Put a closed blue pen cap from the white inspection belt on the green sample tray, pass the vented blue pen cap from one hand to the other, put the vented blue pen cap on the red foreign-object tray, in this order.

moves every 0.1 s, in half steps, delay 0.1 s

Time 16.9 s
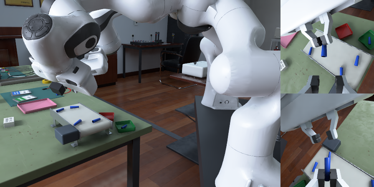C517 R445547443497556417405523520008e552476521 L443547430500569572593527474025e546476442

R500500500 L503500518
L500502506
L500500500
hold
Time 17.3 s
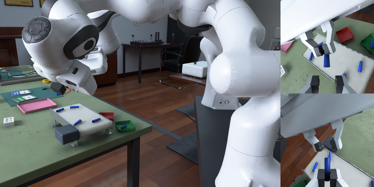C517 R445547443497556417405524519008e551477522 L443548433501568573592527473025e546475441

L500500502
L503502514502498500500
L505504524504498500500
L507504526
L505502520
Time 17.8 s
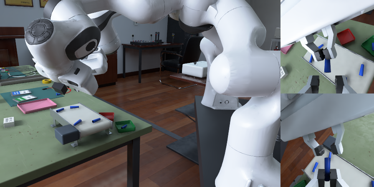C517 R445547443497556417405524519008e552477522 L443548436501567575593528474025e547475442

L503500514
L502502508
hold
hold
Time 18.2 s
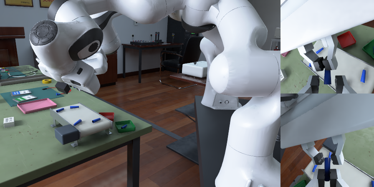C517 R445547443497556417405524519008e552477522 L444548439501566575593528475025e549475442

L500500500500500500475
hold
hold
hold
hold
